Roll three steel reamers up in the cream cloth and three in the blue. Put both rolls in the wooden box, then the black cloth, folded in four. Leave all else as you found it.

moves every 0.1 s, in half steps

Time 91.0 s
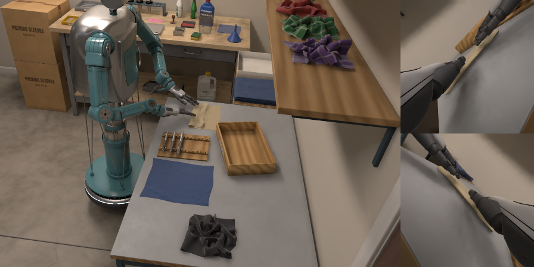C536 R490792670533594508591466522028t556604575i526640601m504653602e397741612 L496792713530594483419534548030t555396574i527356597m504347602e445729799

R500506500 L500506500
R500510500 L500510500
R500512500 L500512500e505500496
R500510500 L500510500
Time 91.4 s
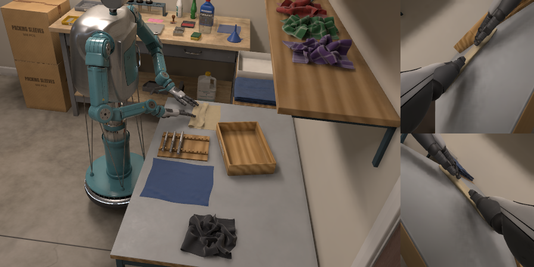C536 R490794670533594508591466522028t556604575i526640601m504653602e397742613 L496794713530594483419534548030t555396574i527356597m504347602e445729799

R500508500 L502506501
hold
Ri500503496
Ri500500499
Ri501504494
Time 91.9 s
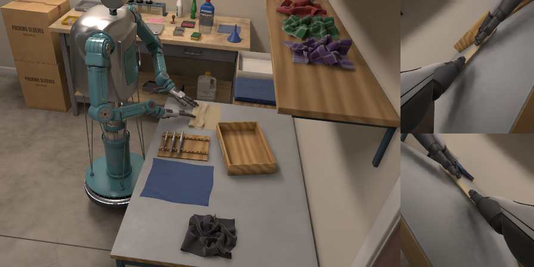C536 R490795670534594508591465522028t556604575i526641601m504653602e397742614 L496795713530594483419534548030t555396574i527356597m504347602e445729799

Ri501504493
Ri501505492
R503500499i500500499 L503500499
R507500500 L507500500
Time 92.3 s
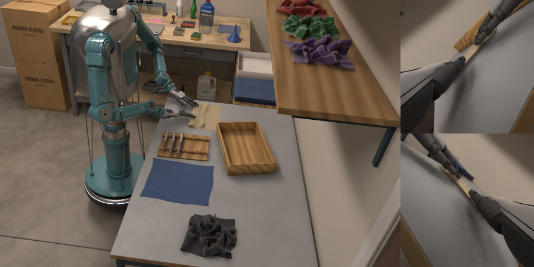C536 R490795669533594508591466522029t556604575i527642599m504653602e397742614 L496795713530594483419534548030t555396574i527356597m504347602e445729799

R510500499i500499500 L511500497
R513502498i500503496 L514502497
R515502498i500500499 L515500498
R517502496i500504494 L515500498
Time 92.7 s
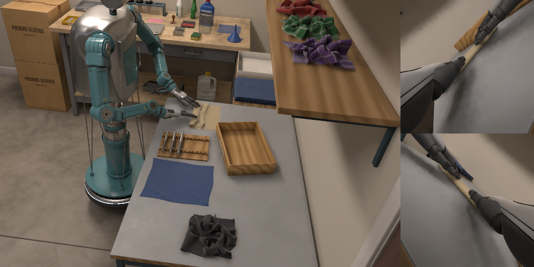C536 R492794669534594508591465522028t556604575i527641600m504653602e399742614 L499795713530594483419534548030t555396574i527356597m504347602e446729798

R517502496i500501497 L515500498
R518502497i500504493 L517500496
R517502499i500501496 L518500497
R517500499 L518500497
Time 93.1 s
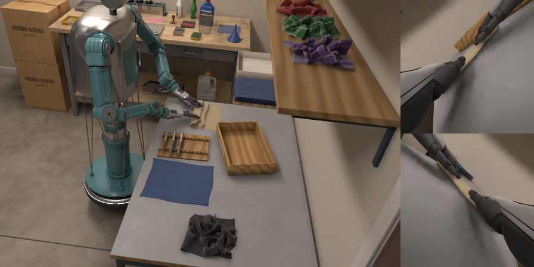C536 R496795669534594508591466522029t556604575i527644597m504653602e402742614 L502795712529594483419534548030t555396574i527356597m504347602e448729796

R515500498i500501498 L515500498
R513500498i500500501 L513500498
R510500499i500500501 L510500499
R508500498 L507500500
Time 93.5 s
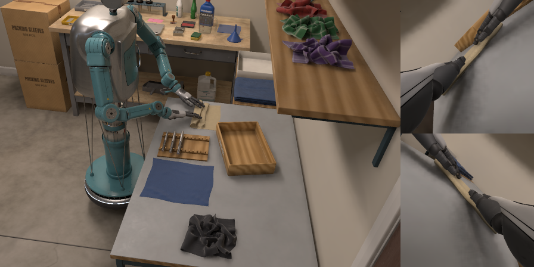C536 R498795668533594508591466522030t556604575i527644596m504653602e405742615 L505795712529594483419534548030t555396574i527356597m504347602e449729795

R506500499 L506500499
hold
hold
hold
R498494499 L497494501
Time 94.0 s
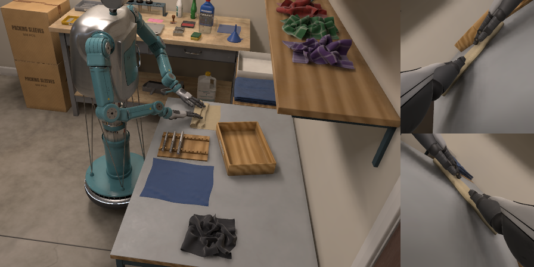C536 R499795668533594508591466522029t556604575i527643597m504653602e405742615 L506795712530594483419534548030t555396574i527356597m504347602e450729795

R497488501 L497490501
R494486501 L496486502
R494488501 L494488501
R490492501 L489492503
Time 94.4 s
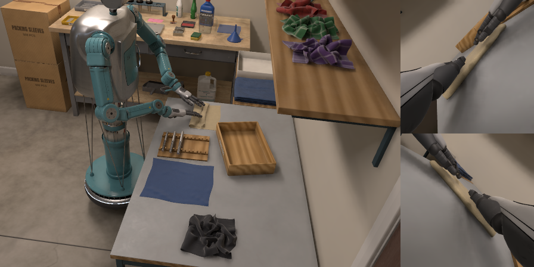C536 R498792668533594508591466522029t556604575i527643597m504653602e405741613 L505792712530594483419534548030t555396574i527356597m504347602e450728796

R485494502 L483496501
R479498503 L477498502
R476500504 L476500504
R477500502 L479500503e495498509
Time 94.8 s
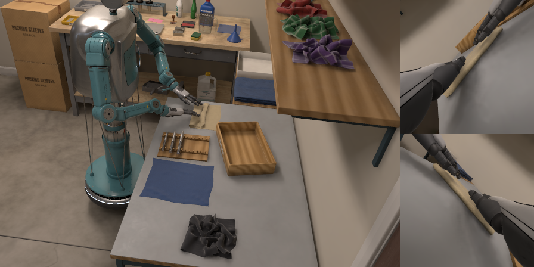C536 R494792669533594508591466522029t556604575i527643597m504653602e401741613 L501792712530594483419534548030t555396574i527356597m504347602e447728798

R482500503 L485500502
R490504501 L490504501
R494510501 L493510500
R496514500 L496514500
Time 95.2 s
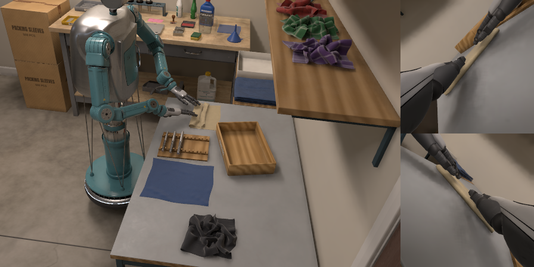C536 R492792669533594508591466522029t556604575i527643597m504653602e399742613 L498793713530594483419534548030t555396574i527356597m504347602e447728798

R497516501 L497516501
R499514502 L497514501
R500510500 L499510502
R500506500
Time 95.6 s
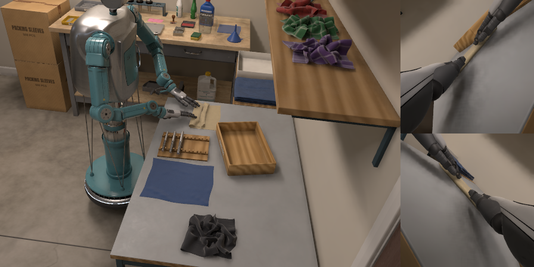C536 R491795669533594508591466522029t556604575i527643597m504653602e398742615 L498795713530594483419534548030t555396574i527356597m504347601e445730798

R500502500
L500502500i500501500m500501501
hold
Lm500501502
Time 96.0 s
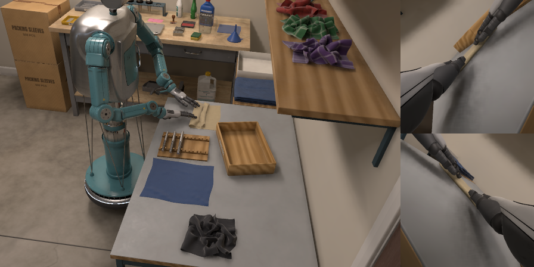C536 R491796669534594508591465522030t556604575i527643596m504654601e398742615 L498795713530594483419535548030t555396574i527356596m504346601e445730798

Rm500499501 Li500501501
hold
Li500501502
hold
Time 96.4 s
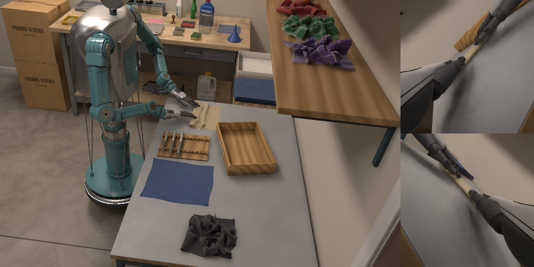C536 R491796669534594508591465522029t556604575i527643596m504653602e398742615 L498795713530594483419535548031t555396574i527356596m504346601e445730798

R503500499 L503502499i500502502m500502502
R506500499 L506502499
R507500500 L508502498i500502502
R510500499 L510502499
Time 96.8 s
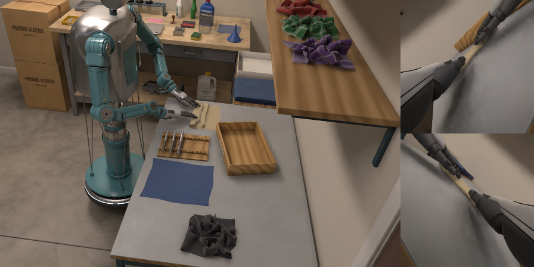C536 R492795669534594508591465522029t556604575i527643596m504653602e399742615 L499795713530594482419535548030t555396574i527356596m504347602e446730797

R513502498 L513502498
R515502498e519496495 L515502498
R515502498m500499501 L515502498
R517500496i500500501 L517502499
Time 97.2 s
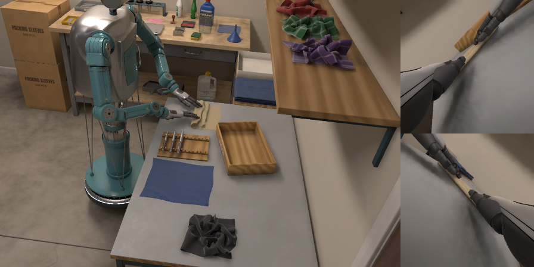C536 R496796669534594508591465522030t556604575i527644596m504653602e402742614 L502795712530594482419535548030t555396574i527356596m504347602e447729796

R515500498m500500501 L518502497i499502502
R518500497 L518502497
R518500497 L518502497i500501502
R515500498m500501499 L515500498
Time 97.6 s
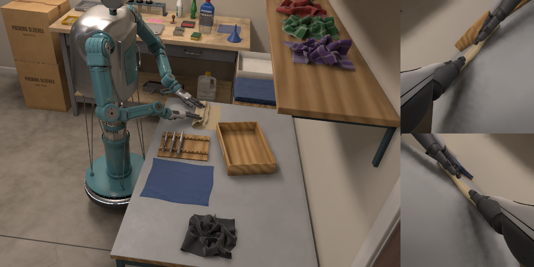C536 R499796668533594508591466522030t556604575i527644597m504653602e405741615 L506796712530594483419535548030t555396574i526356597m504347603e449729795

R515500498m500502497 L514500497
R513500498 L513500498m500499499
R510500499 L513500498
R508500498m500501498 L510500499
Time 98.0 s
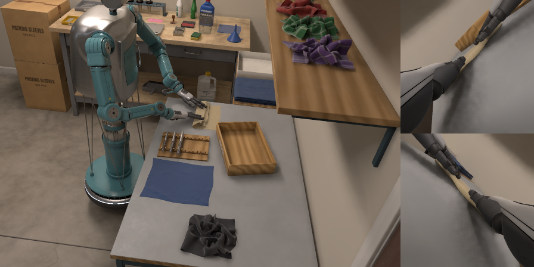C536 R501796668533594508591466522029t556604575i527644597m504653603e407741615 L508796711530594483419534548030t555396574i527357598m504347602e450729794

R507500500 L506500499i500500499
Rm500501498 L503502499i500499499
Rm500502497
L500500500
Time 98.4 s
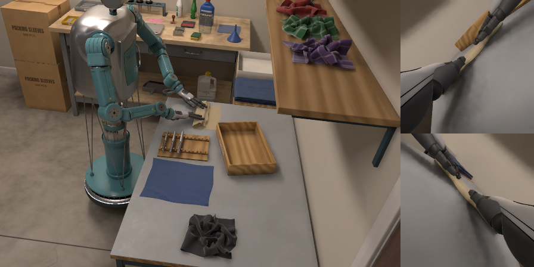C536 R502796668533594508591466522029t556604575i527644597m504651605e408741615 L509796711530594483419534548030t555396574i527356597m504346602e451729793

Rm500503496 Li500500499
Rm500503495 Li500500499
Rm500504494 Li500500499
Rm500503495
Rm500503497
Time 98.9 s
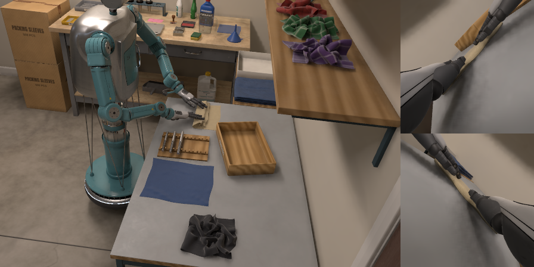C536 R502796668533594508591466522029t556604575i527644597m504652604e408741615 L509796711530594483419534548030t555396574i527357597m504346602e451729793

Rm500501498
Rm500502497
Rm500500499
hold
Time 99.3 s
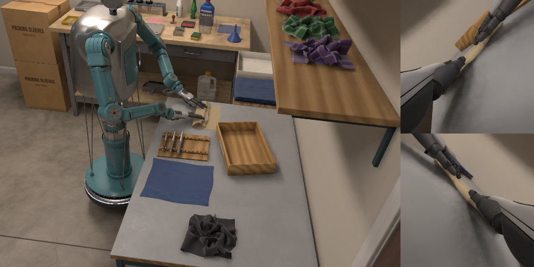C536 R502796668533594508591466522030t556604575i527644597m504654601e408741615 L509796711530594483419534548030t555396574i527357596m504346602e451729793

Rm500499501
hold
hold
hold
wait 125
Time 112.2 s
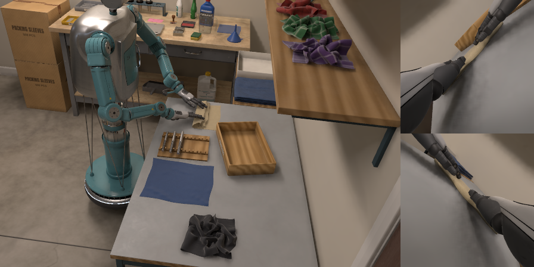C536 R502796668533594508591466522029t556604575i527644597m504653602e408741615 L509796711530594483419534548030t555396574i527357596m504346602e451729793

R499494506506502501500 L497494493493496503500
R499488513514506504500 L494488487486494508500e502500501
R496484521523510505500 L491484480479490511500
R493480526527512505500 L489480477475488513500
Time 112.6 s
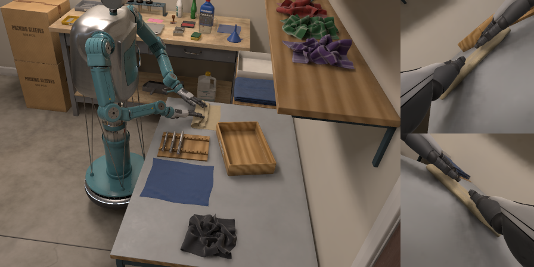C536 R502793671532593518593466513029t556604575i527644597m504653602e407742616 L507793708525593474415534539030t555396574i527357596m504346602e450729794

R490480527526510504500 L483482478478490512500
R489486521520508503500 L483484482483492508500
R486494515511506502500 L480492490
R483498508 L478498498496498502500
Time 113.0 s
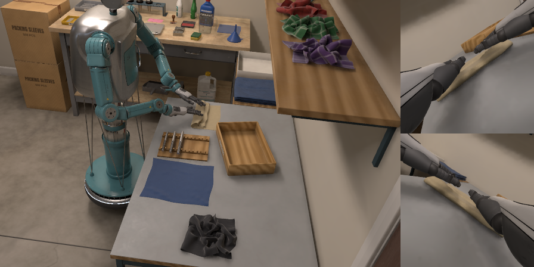C536 R499790676531591527594467504029t556604575i527644597m504653602e404743619 L503790704522591466411533531030t555396574i527357596m504346602e447731794

R478500505 L475500503
R475500503 L475500503
R473500502 L475500503
R473500502 L476500504
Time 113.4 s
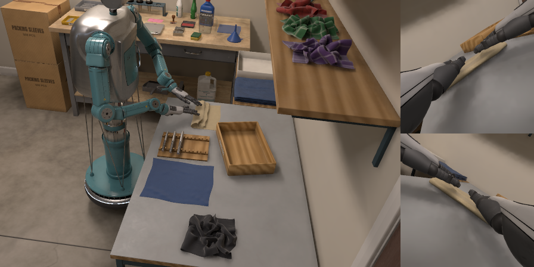C536 R493790677531591527594467504029t556604575i527644597m504653602e399744619 L498790705521591465411533531030t555396574i527357596m504346602e444732795

R477502502 L481500505
R485502502 L483502504e496498507
R492506502 L490506501
R494510501 L494510501
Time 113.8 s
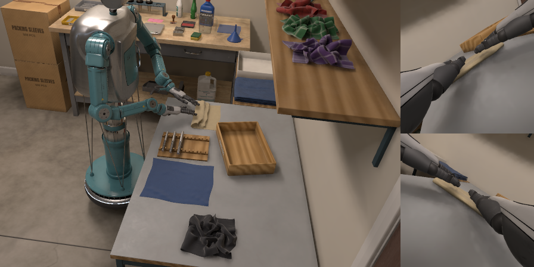C536 R490791677531591527594467504029t556604575i527644597m504653602e395744619 L495791706521591465411533531030t555396574i527357596m504346602e442732797

R494516501 L496518500
R496520500 L496520500
R497518501 L497518501
R498514499 L499514502
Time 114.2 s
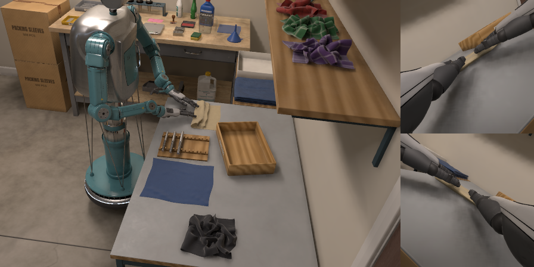C536 R490794677531591527594467504030t556604575i527644597m505654601e394744621 L494794706522591465411533531031t555396574i527357596m505345600e441733796

hold
R500506500 Lm499503503
Rm499498503 Lm499504504
hold
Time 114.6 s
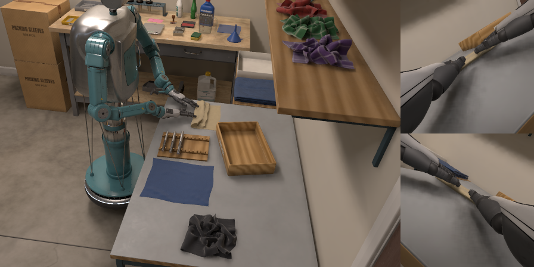C536 R490795677532591527594466504031t556604575i527644597m505656599e394745621 L494795706522591465411534531031t555396574i527357596m505345599e440734795

Rm499497504 Lm498504505
Rm499496505 Lm498505506
hold
Rm498495505 L500504500m498505506
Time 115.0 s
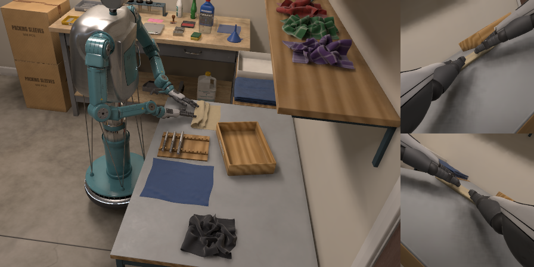C536 R490795677532591527594466504031t556604575i527644597m505655600e394745621 L494795706522591465411534531031t555396574i527357596m505345600e440734795

Rm498495505 Lm498506506
R503502499m498495505 L503504499m498506507
R506504499m498495505 L504504500501500503500
R508504498 L507504500
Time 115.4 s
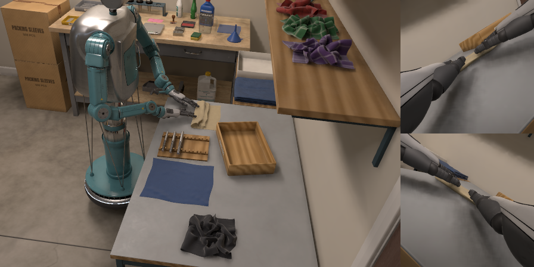C536 R490795677532591527594465504030t556604575i527644597m505654601e394745621 L495795706523591465411535531030t555396574i527357596m504345601e440734795

R510504499 L510506499m499506507
R513504498 L513506498
R515504498m497496505e525496490 L515506498m499507507
R518504497m497495506e528496489 L517504496m499506507
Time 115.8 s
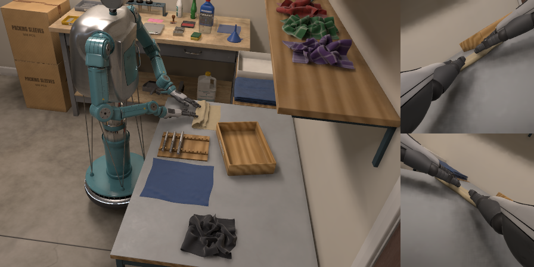C536 R493795677532591527594465504030t556604575i527644597m505654601e396744621 L498795705523591465411535531030t555396574i527357596m504346601e441734794

R519506495e525498494 L517504496m498507507
R521506497 L517504496
R520504498m498495506 L520504498m499506506
R521502497 L523504498m499504504
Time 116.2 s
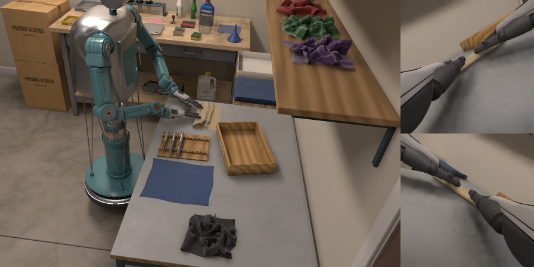C536 R497795676532591527594466504029t556604575i527644597m503653602e401744621 L501795705523591465411534531029t555396574i527357596m504349604e444733793

R521502497m499496505 L521504497
R521502497 L521504497m499502502
R523502498 L521502497m499501501
R521502497m500497503 L521502497m499500501
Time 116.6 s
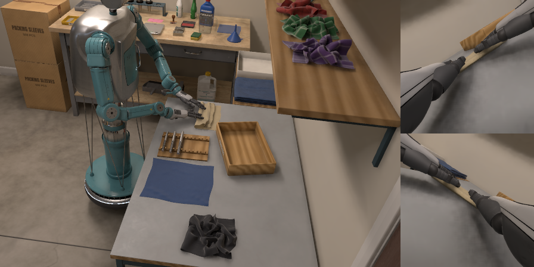C536 R501795675532591527594466504029t556604575i527644597m503651605e404744621 L506795704522591465411534531028t555396574i527357596m504350605e446733791

R521502497m500498502 L520500498m499499500
R518502497m500499500 L520500498m499499499e518492494
R517502499 L518500497m500499499
R515502498m499500499 L515500498m500499498
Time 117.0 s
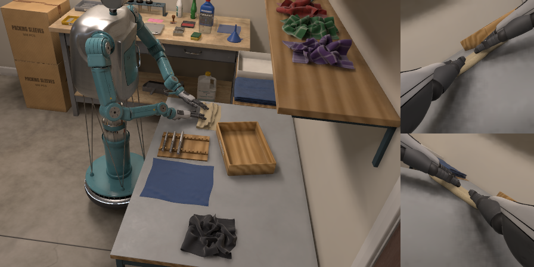C536 R505795675531591527594466504028t556604575i527644597m504651605e408743621 L509795703522591465411533531029t555396574i527357596m504348604e449732789

R514500497m499501499 L513500498
R513500498m499501499 L511500497m500499498
R510500499m499501499 L508500498
Rm500501499 L506502499
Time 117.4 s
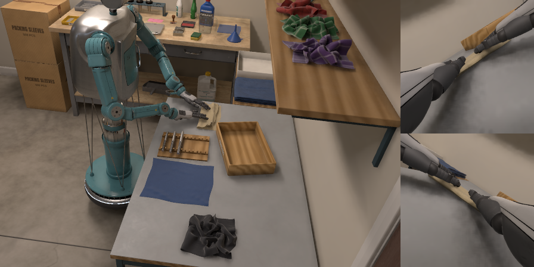C536 R507795675531591527594467504029t556604575i527644597m504652603e410743621 L511795703522591465411533531030t555396574i527357596m504347602e450732789

R503500499 L503502499
Rm500501499
L502500501
hold
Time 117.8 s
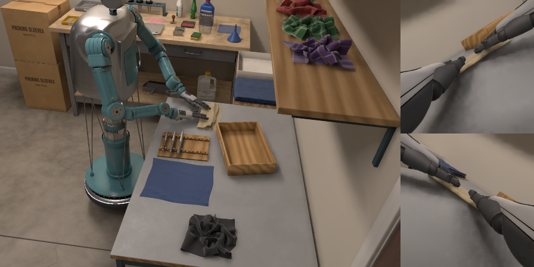C536 R507795674531591527594467504030t556604575i527644597m504653602e411743621 L512795703522591465411533531030t555396574i527357596m505346601e450732788

hold
hold
hold
hold
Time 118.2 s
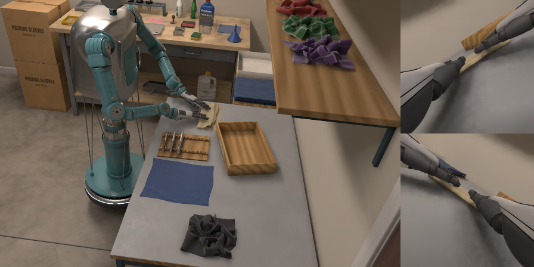C536 R507795674531591527594467504030t556604575i527644597m504653602e411743621 L512795703522591465411533531030t555396574i527357596m505346601e450732788

hold
Lm499501501
hold
hold
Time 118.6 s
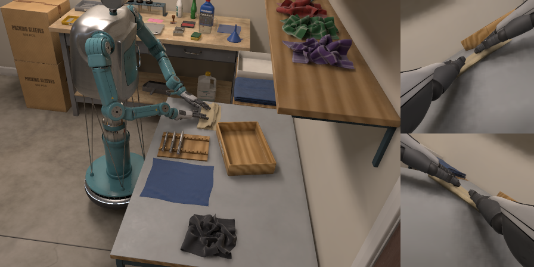C536 R507795674531591527594467504030t556604575i527644597m504653602e411743621 L512795703522591465411533531030t555396574i527357596m504347602e450732788

Lm499500501
hold
hold
Rm500500501
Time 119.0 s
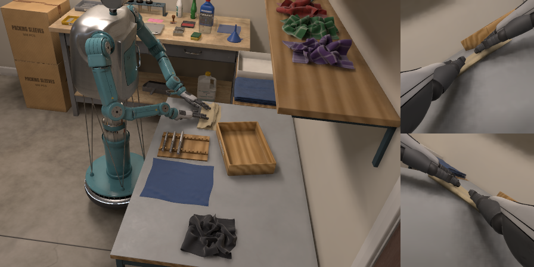C536 R507795674531591527594467504030t556604575i527644597m504654601e411743621 L512795703522591465411533531030t555396574i527357596m504346602e450732788

Lm499501501
hold
Rm499500499
Rm499501498 Lm499501501
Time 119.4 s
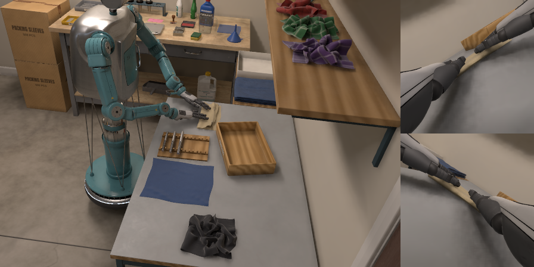C536 R507795674531591527594467504030t556604575i527644597m504653603e411743621 L512795703522591465411533531030t555396574i527357596m504346602e450732788

hold
Rm499501498 Lm499502501
hold
Rm499502497
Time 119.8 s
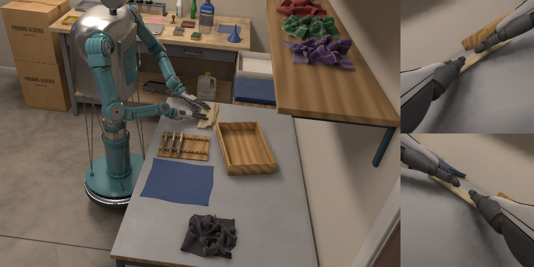C536 R507795674531591527594466504029t556604575i527644597m504652604e411743621 L512795703522591465411533531029t555396574i527357596m504347602e450732788

Rm499503495
Rm499503495
Rm499503494 Lm500500501
R500498500m500502494 L500498500
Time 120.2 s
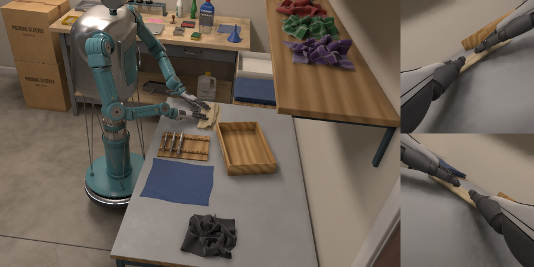C536 R507795675531591527594467504030t556604575i527644597m504653602e411743621 L512795703522591465411533531030t555396574i527357596m504347602e450732788

R500492500m500504493 L500492500
R502486501m500502496 L500486500
R500482500m500499502 L500482500
R500478500 L500478500m500499499
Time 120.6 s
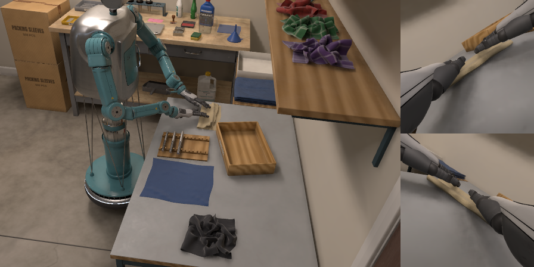C536 R507792674531591527594467504030t556604575i527644597m504655599e411742620 L512792703522591465411533531029t555396574i527357596m504347603e451731790

R500478500m500498504 L501478498
R506476499499500502500m500499502 L506478499502500501500
R511476497499500506500 L511474497504500505500
R520472498496502510500 L518472497506498509500
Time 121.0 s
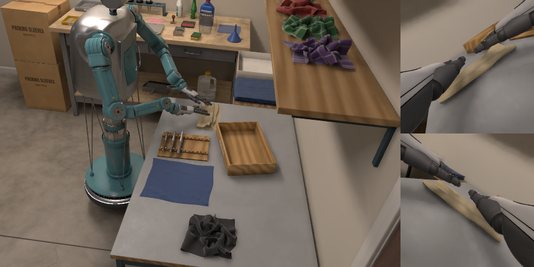C536 R509787674528592526595470504030t556604575i527644597m504653602e413741618 L513787703520592467410531531030t555396574i527357596m504346602e454728791

R528468496495502511500 L525470497507496511500
R533466497496502514500 L533468497509496512500e551462489
R536466494494504517500 L538464495510498514500e554456484
R539466494493504519500 L541464495512498515500
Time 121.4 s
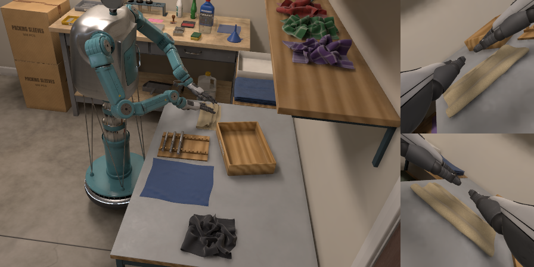C536 R515781673520595522598479503030t556604575i527644597m504653602e423737617 L519781702513595473407522531030t555396574i527357596m504346602e464721789

R541466495493504519500 L540466492513496517500
R541468495493504519500 L540468492513496517500
R539470494494504517500 L538470495512496515500
R534472495493502515500e552470511 L534474495510496514500
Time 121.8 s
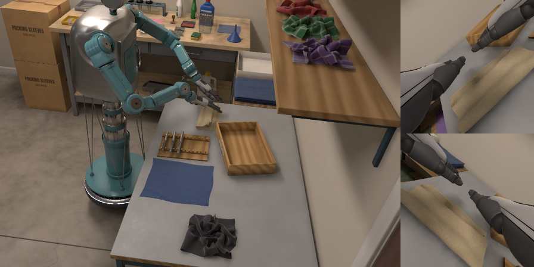C536 R524774672506598517600494500030t556604575i527644597m504653602e436732620 L528774701501599483405506529030t555396574i527357596m504346602e473713783

R526478495494502513500 L526478495507498511500
R520486498496502510500 L519484495505498508500
R513490498497502505500 L513490498504498505500
hold
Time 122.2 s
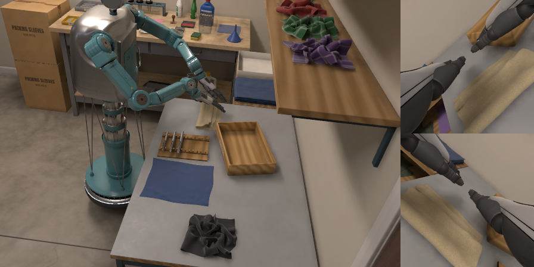C536 R527770671500599514600500499030t556604575i527644597m504653602e443727622 L532771701496599487404500528030t555396574i527357596m504346602e477709779

R503498499500500500500 L503498499
R500502500
hold
hold
